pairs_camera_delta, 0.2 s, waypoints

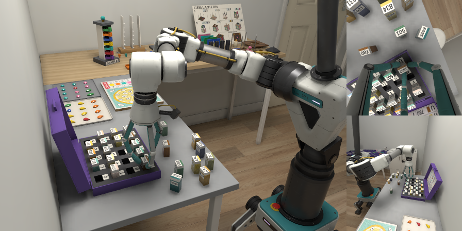R -82 136 854, -4 87 49, -58 38 -72, 25, tips 0 -20 199, 15 9 198, -17 9 199. Base. Camera 594, 3 -87 -49

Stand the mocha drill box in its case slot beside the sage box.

position x=+0 y=-3 z=-2 grip=+2 thumb thumb_x=+0 thumb_y=+1 thumb_z=+0 index index_x=+1 index_y=+0 index_z=+0 middle middle_x=-1 middle_y=+0 middle_z=+0 | base forward=+0 left=+0 turn_left=+0.0
